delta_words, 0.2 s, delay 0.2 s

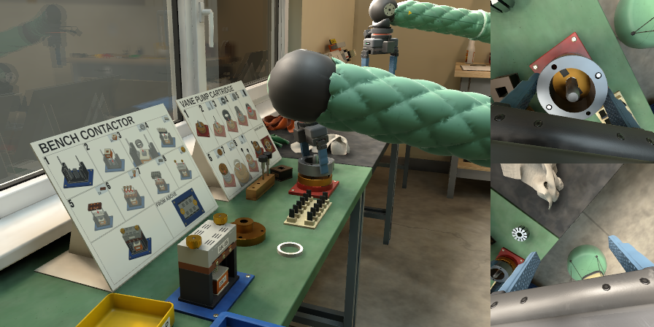R 438 194 1559, 0 100 -1, 87 0 49, 110. L 192 398 1251, 16 99 6, 33 0 -94, 96. Camera 474, 0 30 95, 100 1 0

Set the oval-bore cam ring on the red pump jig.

R right 0 tipaway 0 L right 1 down 6 close 10
